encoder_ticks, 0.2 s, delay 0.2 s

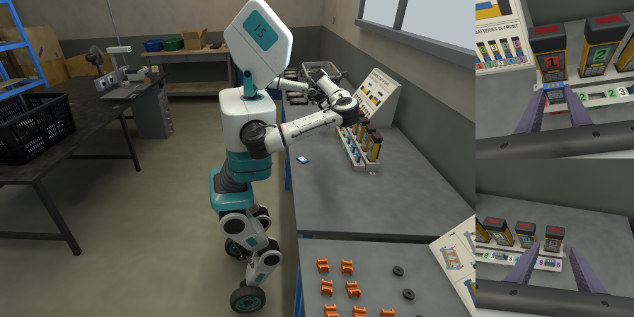R joints 106 5 -85 92 -118 102 95, 551 6 1090, 68 -16 -71, -23 -97 0, 59. L joints 92 62 -101 84 -99 36 15, 673 369 921, 69 -17 -71, -23 -97 0, 37. Torso joints 328. Base. Camera -91 -1031 1595, 7 85 -53, 99 -12 -6
3257,2107,1077,3096,704,3210,3124,59,3091,2752,898,3007,926,2460,2216,37,328,0,0,2048

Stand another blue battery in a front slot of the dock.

3257,2107,1077,3096,704,3210,3124,59,3073,2754,893,3014,905,2436,2233,27,328,0,0,2048
